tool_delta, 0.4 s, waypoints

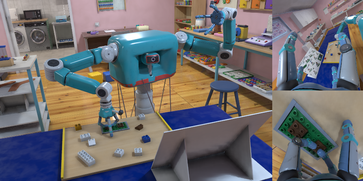R -180 636 1079, 1 100 1, -96 1 -27, 8, tips 0 -13 109, 83 0 119, 0 8 105, -80 0 120. L 379 140 1302, -74 7 -66, -66 -21 72, 126, tips 0 73 123, 73 0 123, 0 -73 123, -73 0 123. Base. Camera 658, -2 37 93, 100 6 0

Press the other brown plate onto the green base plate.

R500502500500500500530t500486502i511500492m500519505r487500493 L500500501 B500500500
